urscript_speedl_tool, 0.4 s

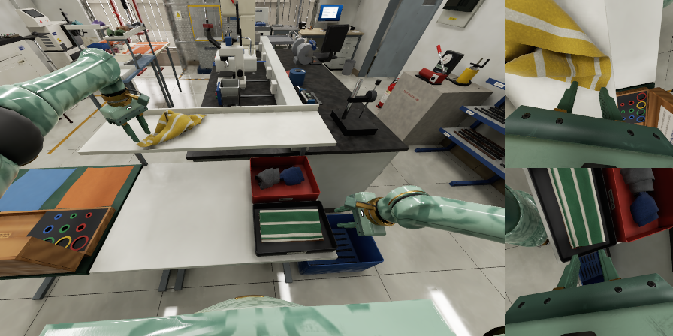R 288 515 246, -25 91 32, 0 -33 94, 35. L -391 361 484, 2 100 -1, -40 0 -92, 40. Base. Head -3 48. Camera 688, 0 74 67, 100 0 0

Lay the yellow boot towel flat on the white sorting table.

speedl(in_tool([0.000, 0.000, 0.000, 0.00, 0.00, 0.00]), a=5) # right
rq_move(173) # right
speedl(in_tool([-0.001, 0.007, 0.010, 0.01, 0.01, -0.05]), a=5) # left
rq_move(162) # left
set_base([0.000, 0.000, 0.000])
set_head([0.00, 0.00])
